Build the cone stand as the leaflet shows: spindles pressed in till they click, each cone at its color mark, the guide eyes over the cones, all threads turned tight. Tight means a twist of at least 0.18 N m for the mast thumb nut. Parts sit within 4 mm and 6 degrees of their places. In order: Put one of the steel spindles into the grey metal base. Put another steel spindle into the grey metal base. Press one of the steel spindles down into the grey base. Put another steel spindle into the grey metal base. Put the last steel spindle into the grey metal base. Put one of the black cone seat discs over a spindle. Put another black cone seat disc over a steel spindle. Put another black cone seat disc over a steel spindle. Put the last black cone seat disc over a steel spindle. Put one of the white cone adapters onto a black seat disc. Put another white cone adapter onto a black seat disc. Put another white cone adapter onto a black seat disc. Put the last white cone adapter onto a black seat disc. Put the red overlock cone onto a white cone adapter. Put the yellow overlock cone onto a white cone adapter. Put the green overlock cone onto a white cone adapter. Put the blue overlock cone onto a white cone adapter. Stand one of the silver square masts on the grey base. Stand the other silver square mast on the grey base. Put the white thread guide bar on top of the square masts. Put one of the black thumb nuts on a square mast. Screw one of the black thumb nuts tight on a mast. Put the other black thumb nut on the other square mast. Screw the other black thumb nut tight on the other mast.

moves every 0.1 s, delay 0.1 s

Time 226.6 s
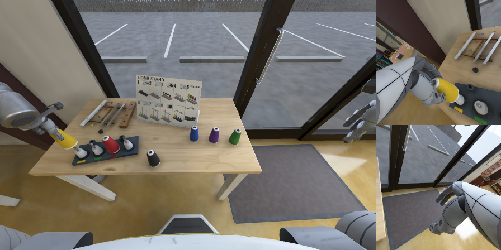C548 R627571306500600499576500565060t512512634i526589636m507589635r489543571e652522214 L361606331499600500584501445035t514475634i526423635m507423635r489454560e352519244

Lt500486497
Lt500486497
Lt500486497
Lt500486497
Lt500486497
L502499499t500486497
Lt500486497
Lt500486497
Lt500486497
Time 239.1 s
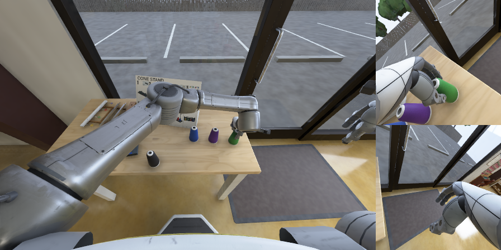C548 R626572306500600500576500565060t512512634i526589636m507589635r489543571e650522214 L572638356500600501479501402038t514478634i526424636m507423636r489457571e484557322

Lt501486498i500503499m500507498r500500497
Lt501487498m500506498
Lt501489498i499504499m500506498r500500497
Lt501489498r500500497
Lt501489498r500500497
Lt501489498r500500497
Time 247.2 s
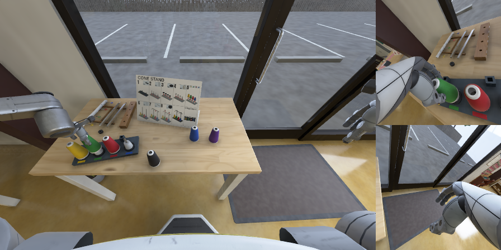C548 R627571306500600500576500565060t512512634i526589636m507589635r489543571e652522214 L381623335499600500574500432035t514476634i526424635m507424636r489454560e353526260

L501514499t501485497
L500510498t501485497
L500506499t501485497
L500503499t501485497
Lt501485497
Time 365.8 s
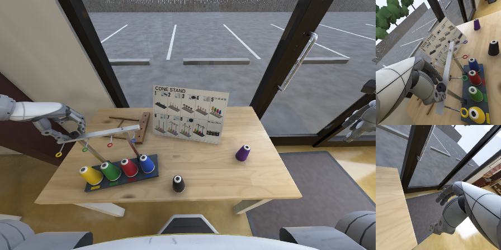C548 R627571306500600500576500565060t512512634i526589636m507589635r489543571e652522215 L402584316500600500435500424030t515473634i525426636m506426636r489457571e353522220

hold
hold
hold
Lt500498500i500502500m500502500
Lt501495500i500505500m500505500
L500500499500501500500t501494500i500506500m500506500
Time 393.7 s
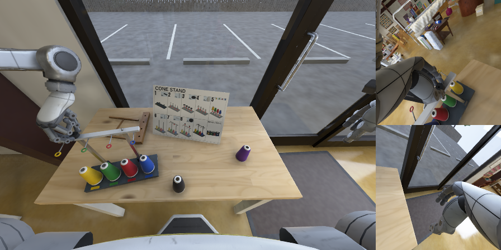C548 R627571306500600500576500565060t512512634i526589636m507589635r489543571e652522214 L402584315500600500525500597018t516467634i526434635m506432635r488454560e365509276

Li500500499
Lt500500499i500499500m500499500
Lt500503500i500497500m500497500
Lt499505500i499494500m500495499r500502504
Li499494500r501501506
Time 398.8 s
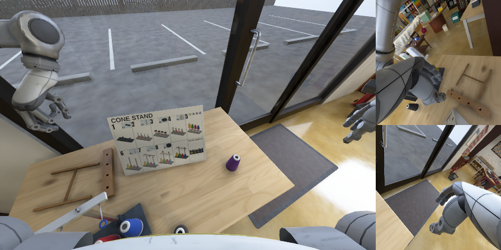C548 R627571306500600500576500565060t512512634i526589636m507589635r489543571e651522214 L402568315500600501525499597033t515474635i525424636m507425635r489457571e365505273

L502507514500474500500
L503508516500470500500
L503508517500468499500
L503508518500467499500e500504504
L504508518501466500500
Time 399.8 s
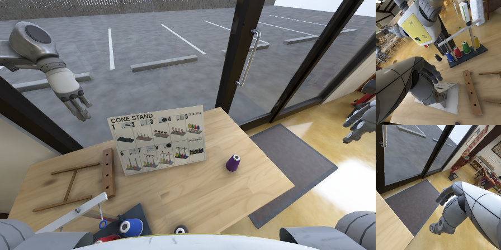C548 R627571306500600500576500565060t512512634i526589636m507589635r489543571e651522214 L406577334500600499424501565033t515474634i525424636m507424635r489457571e364511276

L504508517501467499500e495501490
L504507517502467500500
L504507518502467500500
L504509519501469499500
L506517527501480499500
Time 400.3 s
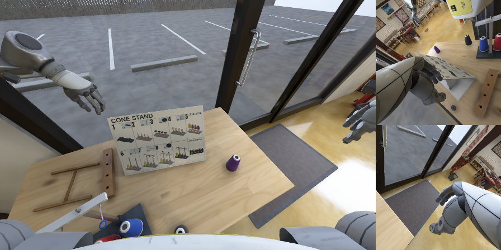C548 R627571306500600500576500565060t512512634i526589636m507589635r489543571e651522214 L408581343500600499401500514033t515474634i525424636m507424635r489457571e361513271

L508526535
L508536534
L506543527
L504547515e509519524
L502549505
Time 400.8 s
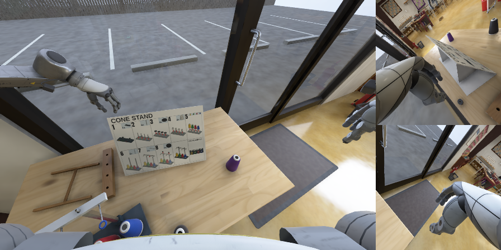C548 R627572306500600499576500565060t512512634i526589636m507589635r489543571e651522213 L412597360501600498400501491033t515474634i525424636m507424635r489457571e365520284

L501551500
L500552499
L500553499
L500551499
L500543499
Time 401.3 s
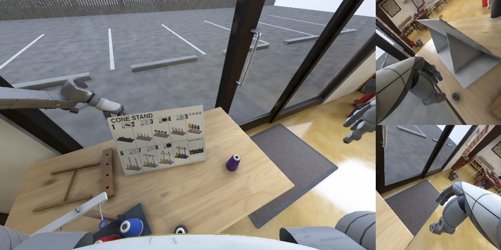C548 R627571306500600500576500565060t512512634i526589636m507589635r489543571e651522214 L412625362501600499400501490033t515474634i525424636m507424635r489457571e368533292

L500533498
L501523498
L500515499
L500507499
hold
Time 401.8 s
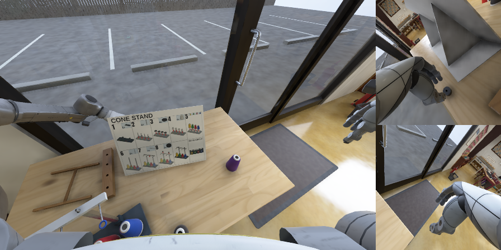C548 R627571306500600500576500565060t512512634i526589636m507589635r489543571e651522213 L413642362501600499400501491033t515474634i525424636m507424635r489457571e369544295

hold
L500504498
L500510498501500500500
L500514498
L500515499
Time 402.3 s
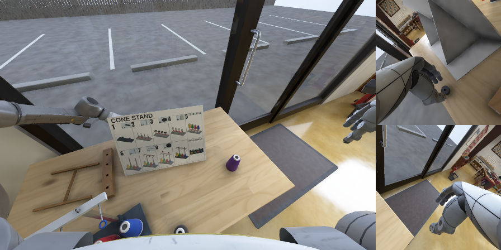C548 R627571306500600500576500565060t512512634i526589636m507589635r489543571e651522213 L412645362501600500400501491033t515474634i525424636m507424635r489457571e369546296

L500513499
L500509499
L500506499
L500503499
L500501499
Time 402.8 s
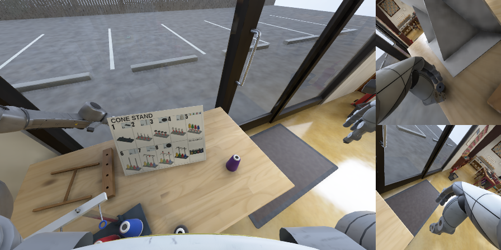C548 R627571306500600500576500565060t512512634i526589636m507589635r489543571e651522213 L413652362501600500400501491033t515474634i525424636m507424635r489457571e370551296

hold
hold
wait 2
Lt500497500i500504500m500502500
Lt501494500i500507500m500505500
Li500507499m500505500
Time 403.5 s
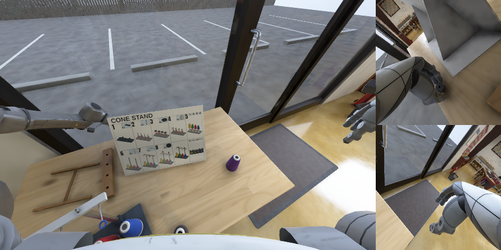C548 R627571306500600500576500565060t512512634i526589636m507589635r489543571e651522213 L413652362501600501400501491030t515472635i525426636m507425635r489457571e370551296

Lt501495500i500508499m500505500
Lt500498500i500504500m500505500
Lt500500499i500501500m500506500
Lt501495498i499502499m499501499
Lt501488497i499505498m499502498r500499498
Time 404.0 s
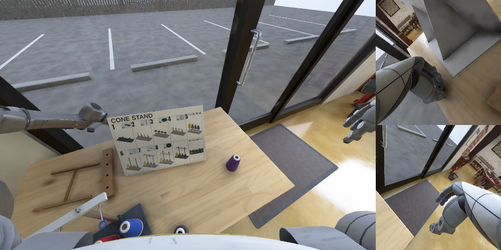C548 R627571306500600500576500565060t512512634i526589636m507589635r489543571e651522213 L413652362501600501400501491022t515470635i526432636m507431636r489457571e370551296

Lt501486497m499503498r500500497
Lt501488497r500500497
Lt501490497i499506498m500505498r500500497
Lt500490498r500500497
Lt500490498r500500497
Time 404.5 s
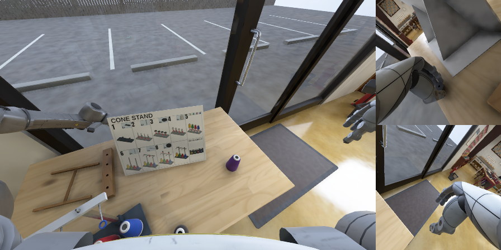C548 R627571306500600500576500565060t512512634i526589636m507589635r489543571e651522213 L413652362501600501400501491019t516468634i526432635m506431635r489457567e370551296

Lt500490498r500499497
Lt500489498r500499497
L500497499t500489497r500499497
L500486499t500489497r500499497
L499472499t500489497e497479498
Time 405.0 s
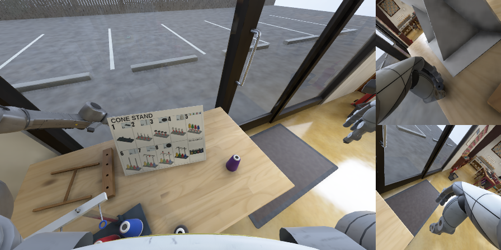C548 R627571306500600500576500565060t512512634i526589636m507589635r489543571e651522213 L413651362501600500400501491019t515468635i526433635m506431635r489455562e370551296

L499458499t500490497r500499499
L500449499t500489497r500498499
L500446498t500488496
L500446498t500487496i499507498m500506498
L500446499t500485496i499508498
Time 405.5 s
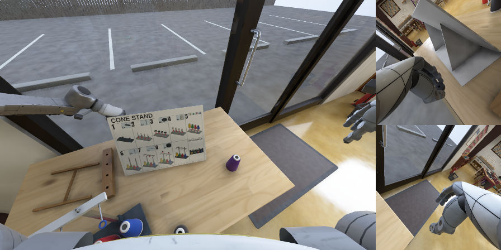C548 R627571306500600500576500565060t512512634i526589636m507589635r489543571e651522213 L412627362501600501400501491019t516468634i526433635m507431635r489453560e367535292

L500446499t500486496
L500447499t500486496e501473492
L500446499t500486496
L500446499t500486496
L500448499t500486496
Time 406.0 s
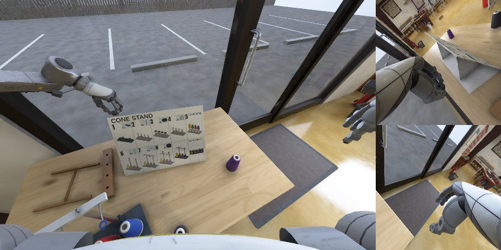C548 R627571306500600499576500565060t512512634i526589636m507589635r489543571e651522214 L413598362501600501400501491019t516467634i526433636m507431635r489453560e366520285

L499455499t500486496
L499465499t500486496
L500475499t500486496
L500483499t499486496
L500492499t499486496
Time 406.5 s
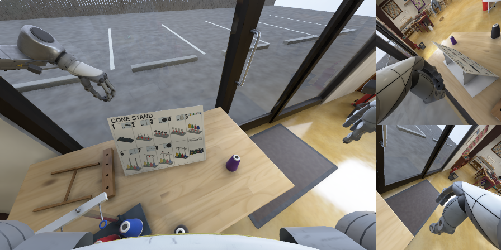C548 R627571306500600500576500565060t512512634i526589636m507589635r489543571e651522214 L413579361501600501400501491019t516467634i526433636m507431635r489453560e366513281

Lt499486496
Lt499486496
Lt499486496
Lt499486496
Lt499486496 B494500500
Lt499486496 B484501500
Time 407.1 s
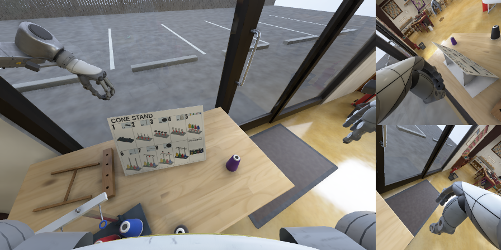C548 R627571306500600500576500565060t512512634i526589636m507589635r489543571e651522213 L413577362501600500400501491019t516467634i526433636m507431635r489453560e366512281

Lt499486496 B473502500
Lt499486496 B463502501
Lt499486496 B454502501
Lt499486496 B446503501
Lt499486496 B441503501
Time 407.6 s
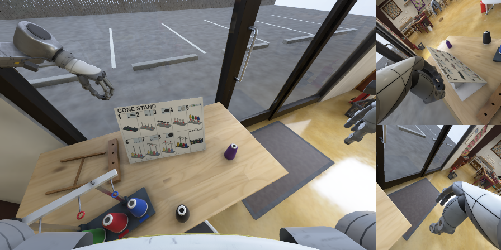C548 R627571305500600500576500565060t512512634i526589636m507589635r489543571e651523215 L412577361501600501400501491019t516467634i526433636m507431635r489453560e366512283

Lt499486496 B437503501
Lt499486496 B434504501
Lt499486496 B434504501
Lt499486496 B437503500
Lt498486496 B441503500
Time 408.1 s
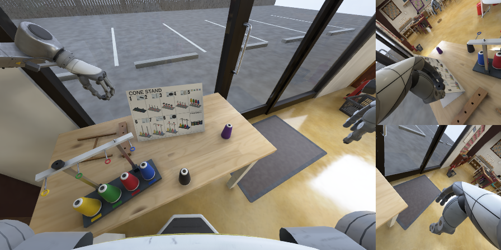C548 R627571306500600500576500565060t512512634i526589636m507589635r489543571e652522217 L413577361501600501400501491019t516467634i526433636m507431635r489453560e367512285

Lt498487496 B447503501
Lt498487496 B454503501
Lt498486496 B463502501
Lt498486496 B474501500
Lt498486496i498508497 B485501500
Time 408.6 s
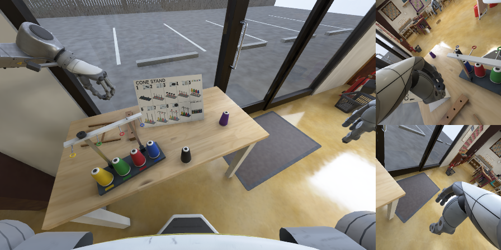C548 R627571307500600500576500565060t512512634i526589636m507589635r489543571e652522217 L413577362501600501400501491019t516468634i526433635m507431635r489453560e367513285

Lt498486496
Lt498486496
Lt498486497
Lt498486497
Lt498486496
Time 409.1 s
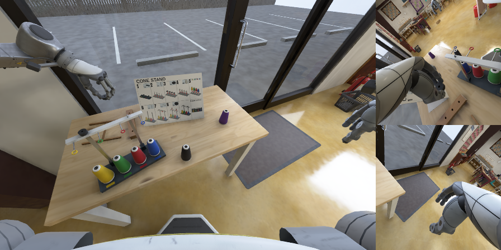C548 R627572306500600499576500565060t512512634i526589636m507589635r489543571e652522213 L413578362501600500400501491019t516468634i525433635m507431635r489453560e367512281

Lt498486496
Lt498486496
Lt498486496
Lt498486496
Lt498486496
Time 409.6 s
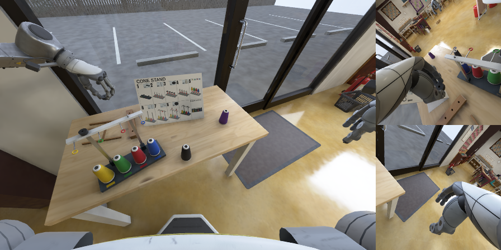C548 R627571306500600500576500565060t512512634i526589636m507589635r489543571e651522214 L413578362501600500400501491019t515468635i525433635m507431635r489453560e366512281

L503498496500502500500t497486496
L510496491500508500500t497486496
L518494486500515500500t497486496
L528492480500522500500t497486496
L535490475500528501500t497486496
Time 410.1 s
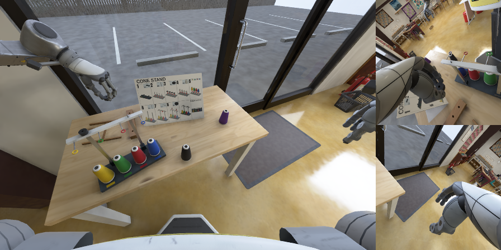C548 R627571306500600500576500565060t512512634i526589636m507589635r489543571e652522214 L417576359501600501400501503019t515468635i525433635m507431635r489453560e367512283

L540489471500531501500t497486496
L541491470499532500500t497486496
L537499472499532500500t497486496e519494522
L529507478499528500500t497486496
L516515488499520500500t497486496
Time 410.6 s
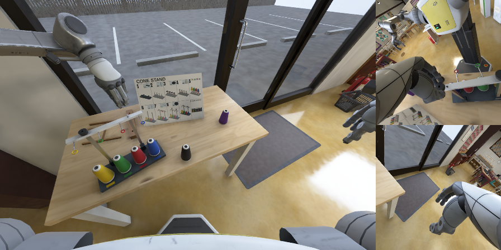C548 R627571306500600500576500565060t512512634i526589636m507589635r489543571e651522214 L438573343500600501420500560019t515468635i525433635m507431635r489453560e374508290

L505518495499513500500t497486496
L500514498t497486496
L499508498500502500500t496486496
L499503498t496486496
Lt496486496
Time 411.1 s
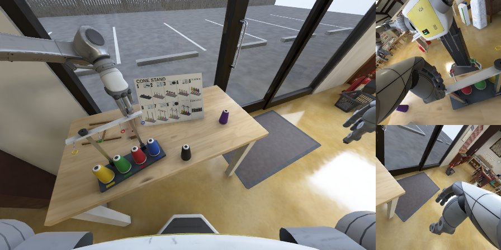C548 R627571306500600500576500565060t512512634i526589636m507589635r489543571e651522213 L441580341500600500431500573019t515468635i525433635m507431635r489453560e378510296

Lt496486496
Lt496486495
Lt496486495
L499501499t496486496
L498502499t496486496i499507498
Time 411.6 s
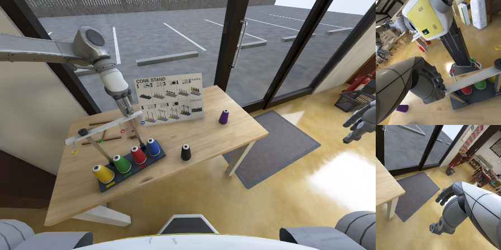C548 R627571306500600500576500565060t512512634i526589636m507589635r489543571e651522213 L441580341500600500431500573019t516468634i525433635m507431635r489453560e378511296

L498502498t496486496
L499502498t496486496
L500503499t496486496
L500504499t496486496
L499504499t495486496
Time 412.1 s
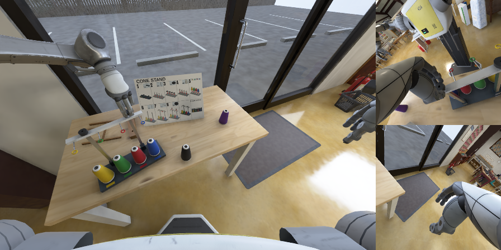C548 R627571306500600500576500565060t512512634i526589636m507589635r489543571e651522213 L441582341500600500431500573019t516468634i525433635m507431635r489453560e378511296

L499503499t495486496
L499503499t495486496
L499502498t495486496
L500501498t495486496
L500501499t495486496
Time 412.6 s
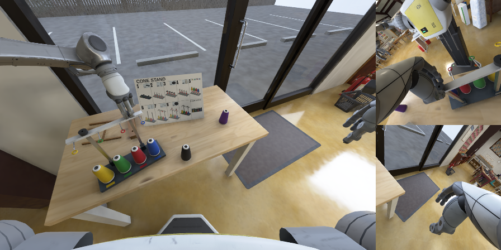C548 R627571306500600500576500565060t512512634i526589636m507589635r489543571e651522213 L441584341500600500431500573019t516468634i525433635m507431635r489453560e377512297

Lt495486496
Lt495486496
Lt495486496
Lt495486496
L499501499500501500500t495486496
L499501499500505500500t495486496
L499501500500509500500t495486496
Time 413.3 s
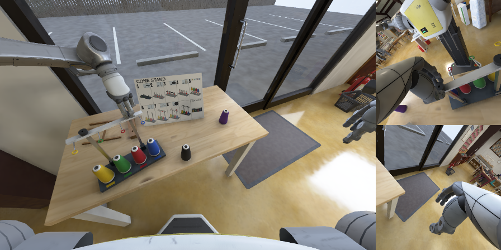C548 R627571306500600500576500565060t512512634i526589636m507589635r489543571e651522214 L441584341500600500432500574019t516468634i525433635m507431635r489453560e378512297

L500501500500513500500t495486496
L500501500500521500500t495486496
L500501499500536500500t495486496e524498522
L500501499500547500500t495486496
L500501500500551501500t495486496
